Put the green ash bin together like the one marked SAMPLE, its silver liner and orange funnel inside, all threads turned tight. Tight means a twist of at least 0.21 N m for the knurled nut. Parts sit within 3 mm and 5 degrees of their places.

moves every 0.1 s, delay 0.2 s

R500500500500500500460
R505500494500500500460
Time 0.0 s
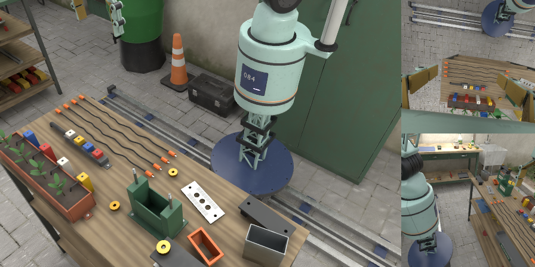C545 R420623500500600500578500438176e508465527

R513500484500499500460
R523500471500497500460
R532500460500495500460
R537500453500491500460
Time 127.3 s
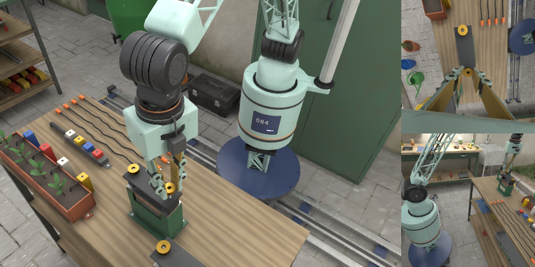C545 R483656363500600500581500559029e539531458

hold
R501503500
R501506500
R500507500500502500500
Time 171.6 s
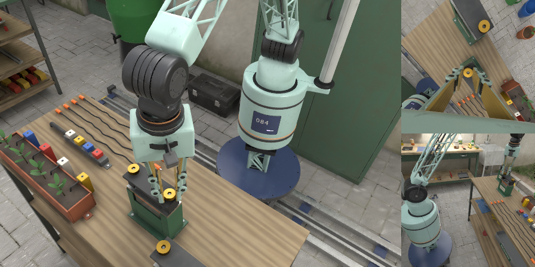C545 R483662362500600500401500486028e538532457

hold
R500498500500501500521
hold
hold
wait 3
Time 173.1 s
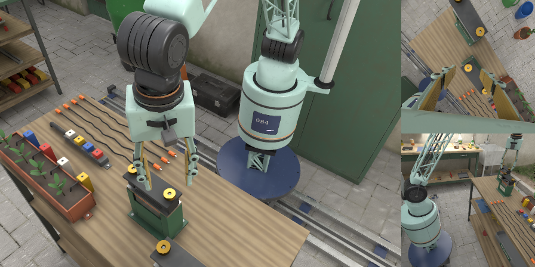C545 R483646363499600500401499487081e540529460

R500486500
hold
R500500500
hold
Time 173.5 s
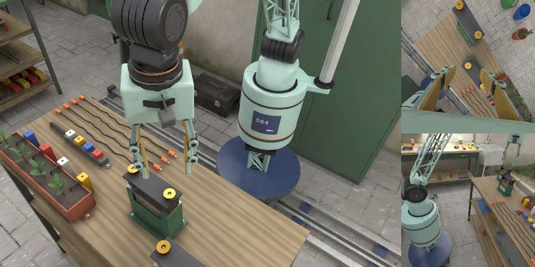C545 R483636362500600500401500487081e542527463

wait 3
R500501500
hold
R500501500
hold
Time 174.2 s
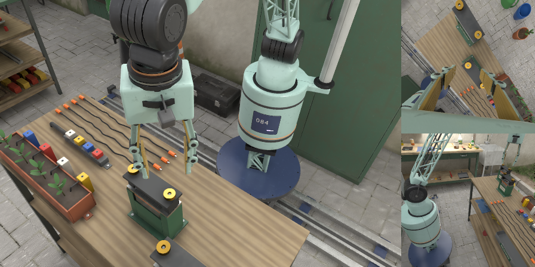C545 R483637362500600500401500487081e541527462

hold
hold
hold
hold
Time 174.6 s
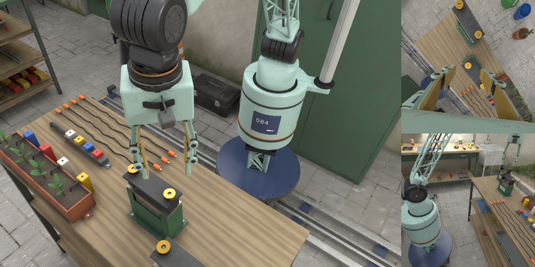C545 R483637362500600500401500487081e541527462

hold
hold
hold
hold
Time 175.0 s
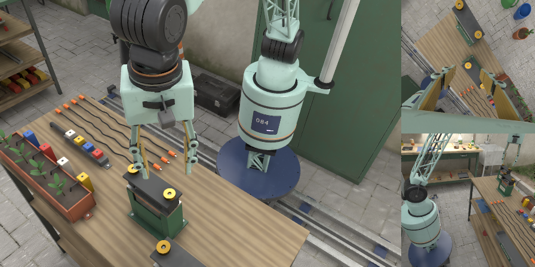C545 R483637362500600500401500487081e541527462

done
